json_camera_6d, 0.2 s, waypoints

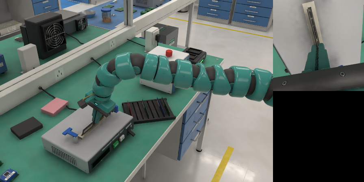R -160 112 1066, -24 72 65, -81 -52 27, 3. Camera 797, 1 -84 -55
{"arm": {"position": [-0.160, 0.112, 1.066], "rotation": [-0.530, 0.461, -0.712, -0.813, -0.516, 0.271], "gripper": 0.003}}

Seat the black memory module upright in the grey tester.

{"arm": {"position": [-0.160, 0.116, 1.068], "rotation": [-0.537, 0.452, -0.712, -0.808, -0.519, 0.279], "gripper": 0.006}}
